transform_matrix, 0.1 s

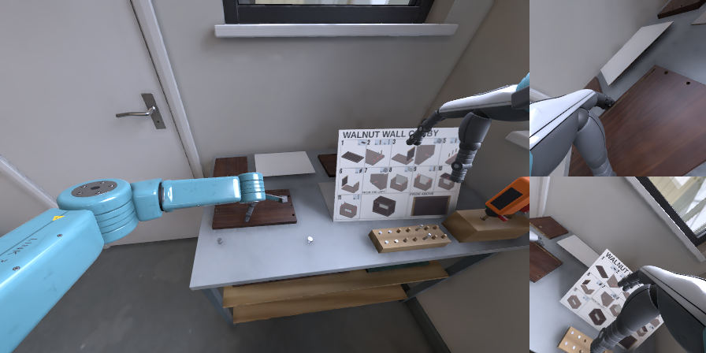R 463 -327 1098, 0 0 -100, 100 0 0, 96, tips 15 -12 123, 21 106 124, 4 106 125. L 589 35 793, 1 2 -100, -99 -12 -1, 96, tips -18 19 111, 23 -120 118, 5 -119 124. Base. Head 0 42. Camera 181 0 1297, 74 0 -67, 0 -100 0
right matrix: 0.000 1.000 0.000 0.463 1.000 0.000 0.000 -0.327 0.000 0.000 -1.000 1.098; gripper: 0.096; thumb: 0.015 -0.012 0.123; index: 0.021 0.106 0.124; middle: 0.004 0.106 0.125
left matrix: 0.123 -0.992 0.006 0.589 -0.992 -0.122 0.019 0.035 -0.018 -0.009 -1.000 0.793; gripper: 0.096; thumb: -0.018 0.019 0.111; index: 0.023 -0.120 0.118; middle: 0.005 -0.119 0.124
base: 0.000 0.000 0.000
head: 0.001 0.732

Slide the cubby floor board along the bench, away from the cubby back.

right matrix: 0.000 1.000 0.000 0.463 1.000 0.000 0.000 -0.327 0.000 0.000 -1.000 1.099
left matrix: 0.115 -0.993 0.037 0.585 -0.993 -0.115 0.012 0.038 -0.007 -0.038 -0.999 0.788; thumb: -0.014 0.002 0.118; index: 0.022 -0.114 0.121; middle: 0.005 -0.103 0.128
